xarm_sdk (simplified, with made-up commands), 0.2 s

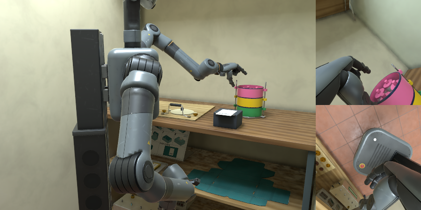R 190 -6 622, 14 92 -36, -29 -31 -91, 35, tips 17 21 124, 26 72 125, 6 73 124, -15 73 121. L 652 405 1063, 63 27 -73, -70 -20 -68, 54, tips 16 1 124, 28 -95 127, 6 -44 75, -13 -40 67. Base. Camera -7 -1023 1244, 14 97 -21, 99 -15 -1
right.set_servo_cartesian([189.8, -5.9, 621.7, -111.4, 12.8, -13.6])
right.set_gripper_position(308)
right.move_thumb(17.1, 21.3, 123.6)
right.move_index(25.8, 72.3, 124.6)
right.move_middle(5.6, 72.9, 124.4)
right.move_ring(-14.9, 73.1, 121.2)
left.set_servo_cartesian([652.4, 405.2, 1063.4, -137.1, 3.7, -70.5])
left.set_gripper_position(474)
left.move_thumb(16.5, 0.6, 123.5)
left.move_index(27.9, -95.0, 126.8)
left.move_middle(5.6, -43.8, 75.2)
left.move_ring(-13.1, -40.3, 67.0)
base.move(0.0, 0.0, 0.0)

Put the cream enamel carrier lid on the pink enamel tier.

right.set_servo_cartesian([189.9, -6.3, 621.8, -111.4, 12.9, -13.6])
right.set_gripper_position(307)
right.move_thumb(17.1, 21.0, 123.6)
right.move_index(25.8, 72.5, 124.6)
right.move_middle(5.6, 72.9, 124.3)
right.move_ring(-15.3, 73.0, 121.2)
left.set_servo_cartesian([646.2, 408.9, 1070.3, -137.1, 3.7, -70.5])
left.set_gripper_position(351)
left.move_thumb(16.5, -12.4, 123.5)
left.move_index(27.3, -89.7, 124.8)
left.move_middle(5.6, -44.2, 75.8)
left.move_ring(-12.9, -40.4, 66.9)
